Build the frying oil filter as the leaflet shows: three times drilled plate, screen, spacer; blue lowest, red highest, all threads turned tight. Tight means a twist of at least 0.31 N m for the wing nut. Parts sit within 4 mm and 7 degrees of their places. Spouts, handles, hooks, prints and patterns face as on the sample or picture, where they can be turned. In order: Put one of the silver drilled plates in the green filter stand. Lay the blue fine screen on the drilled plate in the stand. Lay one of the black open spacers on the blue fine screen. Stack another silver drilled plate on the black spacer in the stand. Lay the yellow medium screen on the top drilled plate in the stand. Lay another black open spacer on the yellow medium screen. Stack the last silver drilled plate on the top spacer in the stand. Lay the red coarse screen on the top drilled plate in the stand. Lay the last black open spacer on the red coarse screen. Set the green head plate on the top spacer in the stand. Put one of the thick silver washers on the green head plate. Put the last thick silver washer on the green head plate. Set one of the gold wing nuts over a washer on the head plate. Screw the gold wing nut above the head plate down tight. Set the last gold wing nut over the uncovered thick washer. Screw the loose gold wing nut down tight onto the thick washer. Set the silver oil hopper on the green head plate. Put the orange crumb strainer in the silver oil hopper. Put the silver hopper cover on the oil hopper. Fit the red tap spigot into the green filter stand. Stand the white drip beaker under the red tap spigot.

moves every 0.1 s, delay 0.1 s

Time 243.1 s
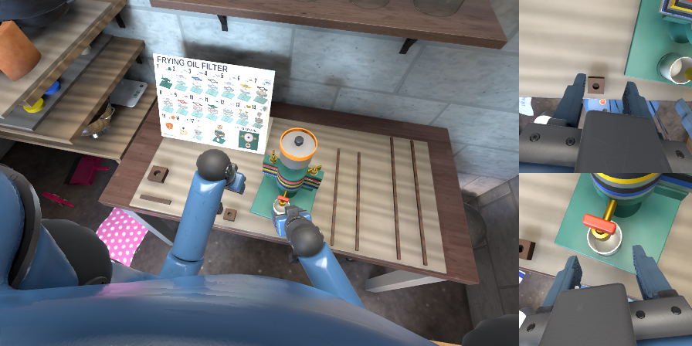C561 R520690319490580559599500516067e564651215 L479677336509597524593500464050e447654255

hold
hold
hold
hold
hold
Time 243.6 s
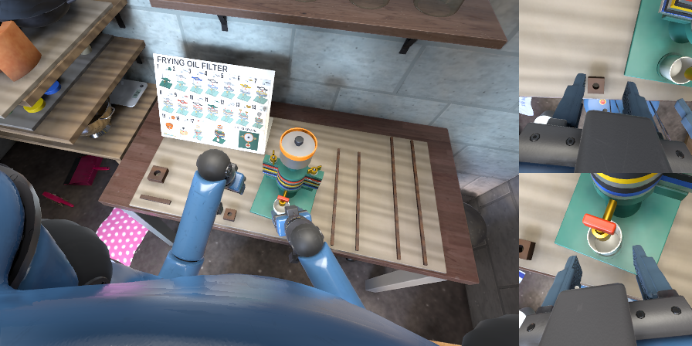C561 R520690320490580559599500516067e563651215 L479677336509597524593500464050e447654255

done
